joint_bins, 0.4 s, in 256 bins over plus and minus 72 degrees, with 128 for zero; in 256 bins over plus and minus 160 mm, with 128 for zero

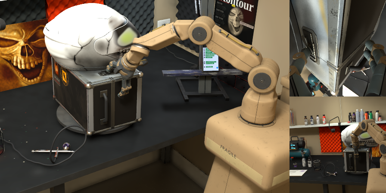R joints 54 54 69 -49 35 -128, 301 -455 217, 4 -61 -79, -8 78 -62, 91, tips 0 -54 121, 10 51 124, -10 52 123. Torso joints 491. Camera 1121 884 972, -51 -72 -46, -83 56 4

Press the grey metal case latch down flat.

126 136 112 127 140 137 182 128 130 129 128 128 128 128 128 128 128
